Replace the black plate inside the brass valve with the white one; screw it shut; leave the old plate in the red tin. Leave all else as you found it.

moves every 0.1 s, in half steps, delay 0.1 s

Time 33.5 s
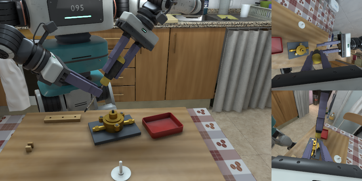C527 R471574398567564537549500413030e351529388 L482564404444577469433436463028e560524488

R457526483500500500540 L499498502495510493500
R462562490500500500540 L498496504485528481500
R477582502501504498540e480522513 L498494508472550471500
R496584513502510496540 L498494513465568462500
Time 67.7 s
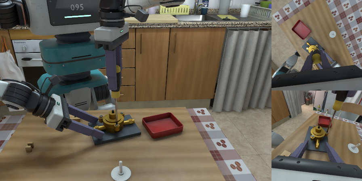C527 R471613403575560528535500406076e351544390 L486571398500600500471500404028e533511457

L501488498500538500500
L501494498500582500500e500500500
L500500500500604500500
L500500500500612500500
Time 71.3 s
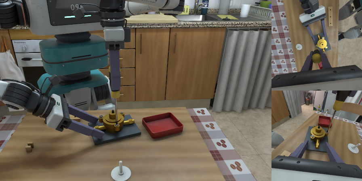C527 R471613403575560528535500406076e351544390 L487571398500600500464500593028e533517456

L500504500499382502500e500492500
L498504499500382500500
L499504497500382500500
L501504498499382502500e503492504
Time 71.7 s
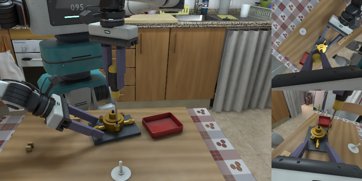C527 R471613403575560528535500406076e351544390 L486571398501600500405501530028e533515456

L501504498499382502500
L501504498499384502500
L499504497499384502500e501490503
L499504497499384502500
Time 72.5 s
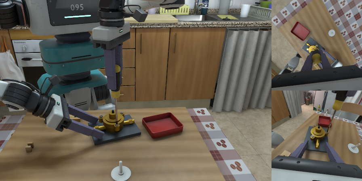C527 R471613403575560528535500406076e351544390 L486571398500600499467499406028e533512456

L499504497500498500500
hold
hold
L501496498499494502500e501490503
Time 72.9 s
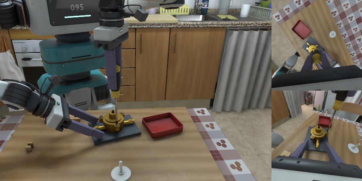C527 R471613403575560528535500406076e351544390 L486571398501600499470500405028e533512456

L501488498499498502500
L501488498500538500500
L501494498501582498500
L501500498501606498500
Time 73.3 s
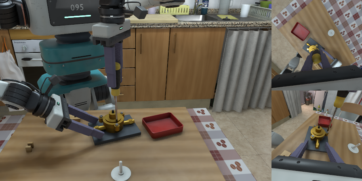C527 R471613403575560528535500406076e351544390 L486569398500600499444499417028e533512457

L501500498500614500500e501506498
L500502500502616501500
L501500498501616498500
L501500498501616498500
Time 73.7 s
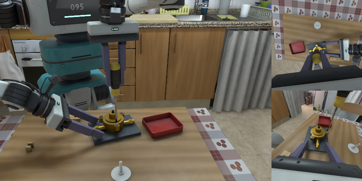C527 R471613403575560528535500406076e351544390 L486569398500600500402500479028e533513456

L503502499501616498500e500504500
L501502498500616500500
L501500498500618500500
L501500498500618500500e502504501
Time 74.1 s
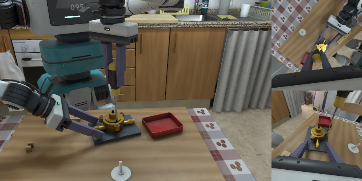C527 R471613403575560528535500406076e351544390 L486569398500600500430500572028e533516456

L501502498500616500500
L501500498500616500500
L501500498500616500500
L501502498498618499500e502500501
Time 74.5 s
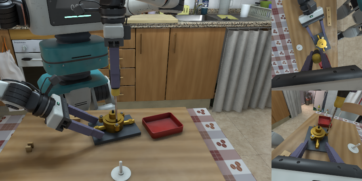C527 R471613403575560528535500406076e351544390 L487569398500600500501500600028e533517455

L499502497498618499500
L499500497500616500500
L501502498501616498500
L501500498500618500500e500502500
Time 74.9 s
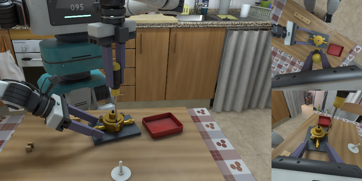C527 R471613403575560528535500406076e351544390 L487570398500600499585500552028e532518455

L498500499500616500500
L500502500500610500500
L500504500500598500500
L501508498500560500500
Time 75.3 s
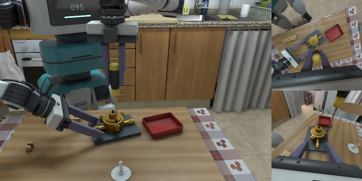C527 R471613403575560528535500406076e351544390 L486570398500600499596500472028e533520455

L501514498500514500500e502500501
L501510498500462500500
L501504498500422500500
L501504498500398500500
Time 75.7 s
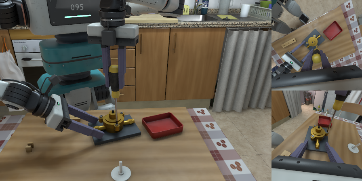C527 R471613403575560528535500406076e351544390 L486571398500600499600500493028e533520455

L501504498500386500500e500498500
L501504498500382500500
L501504498500382500500e503496504
L501504498499382502500
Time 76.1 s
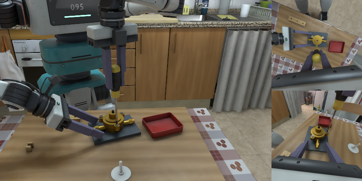C527 R471613403575560528535500406076e351544390 L486571398500600499569500573028e533519455

L500504500499382502500e504494504
L500504500500382500500
L501504498502382501500
L501504498501382503500
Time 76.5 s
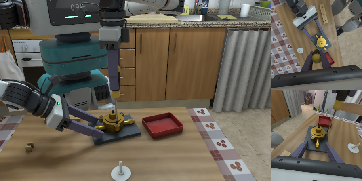C527 R471613403575560528535500406076e351544390 L487571398500600500486500599028e533518455

L500504500499382502500e504492504
L498504499500382500500
L499504497502382501500
L499504497499384502500
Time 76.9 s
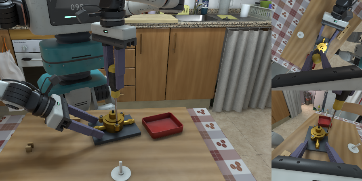C527 R471613403575560528535500406076e351544390 L486571398501600500420501559028e533516456

L501504498499384502500e503492504
L499504497499384502500
L499504497499382502500
L499504497499382502500e503490504
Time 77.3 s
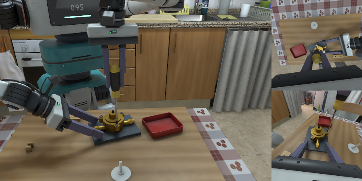C527 R471613403575560528535500406076e351544390 L486571398500600500403500474028e533515456

L499504497499384502500
L500504496499392502500
L500504496499408502500
L499504497499444502500
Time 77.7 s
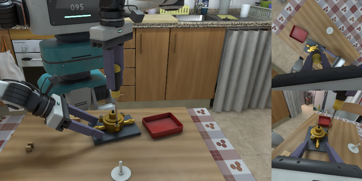C527 R471613403575560528535500406076e351544390 L486571398500600500455500411028e533513456

L499504497
hold
hold
L499496497500494500500
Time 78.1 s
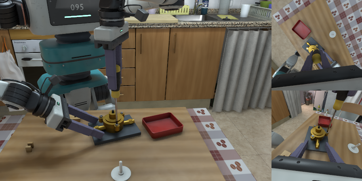C527 R471613403575560528535500406076e351544390 L486571398500600500470500405028e533513456

L500488500500496500500
L500488500499538502500
L503494499499582502500e504502502
L503500499500606500500
